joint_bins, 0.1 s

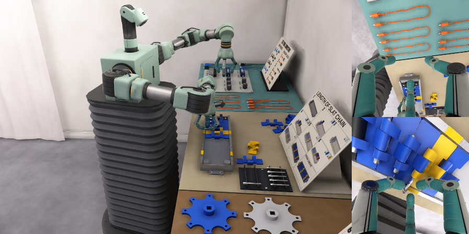R joints 84 5 -99 107 -129 100 -30, 378 56 46, 0 0 -100, 20 -98 0, 27, tips 0 -22 133, 19 11 133, -18 11 132. L joints 101 79 -85 109 -131 131 17, 389 458 214, -1 0 -100, 83 55 0, 71, tips 0 44 146, 38 -22 146, -37 -21 146. Torso joints 395. Base. Camera 698 -1261 807, -31 84 -45, 94 33 -4

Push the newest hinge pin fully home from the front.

129 129 129 134 123 128 138 81 128 123 130 134 132 131 122 131 131 128 128 128 128 128 128 128 129 128 128 128 128 128 128 128 128 128 128 128 128 128
